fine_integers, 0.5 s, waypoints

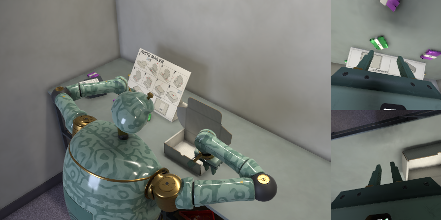R 413 -186 949, 26 1 -97, -4 100 0, 26. L 535 431 918, 48 0 -88, 0 100 0, 66. Base. Camera -472 -782 2053, 57 56 -60, 70 -72 -1
41285,-18573,94947,-530,28826,27,2606,53458,43091,91762,-4,26366,28,6558,0,0,0

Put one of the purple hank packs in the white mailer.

41331,-18562,94928,-524,28831,4,2607,54662,58268,90742,73,26057,51,8076,0,-2,-1
